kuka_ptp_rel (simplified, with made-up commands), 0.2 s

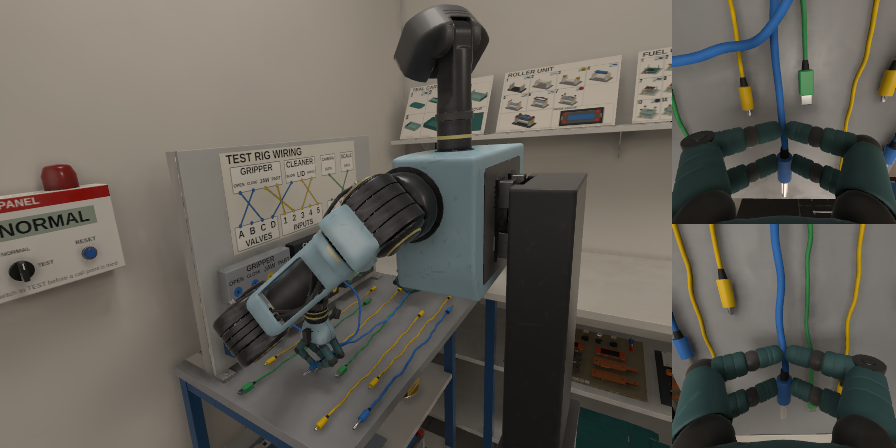R joints 33 81 -70 100 74 -56 23, 361 -435 41, 0 0 -100, 100 -1 0, 0, tips 19 -8 108, 19 9 107, -19 12 108, -19 -12 107. L joints 46 29 -83 101 50 -83 72, 372 65 41, 0 0 -100, -100 0 0, 1, tips 19 8 108, 19 -9 107, -19 -11 107, -19 13 107. Torso joints 861. Base. Camera -187 670 602, 60 -77 -23, -80 -60 -8

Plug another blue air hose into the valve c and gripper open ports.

R: PTP_REL {A1 -0.90, A2 1.98, A3 -0.50, A4 2.42, A5 -0.25, A6 1.25, A7 0.05}
R: GRIP(0.0)
L: PTP_REL {A1 -0.63, A2 0.87, A3 -0.73, A4 2.66, A5 -0.85, A6 -0.51, A7 0.92}
L: GRIP(0.2)
